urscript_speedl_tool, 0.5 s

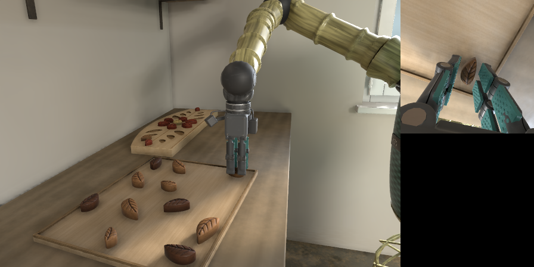R 94 319 761, 0 100 0, 28 0 96, 31. Base. Camera 362, -1 29 96, 100 2 0

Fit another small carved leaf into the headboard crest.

speedl(in_tool([0.000, 0.000, 0.016, 0.00, 0.00, 0.00]), a=5)
rq_move(227)
set_base([0.000, 0.000, 0.000])
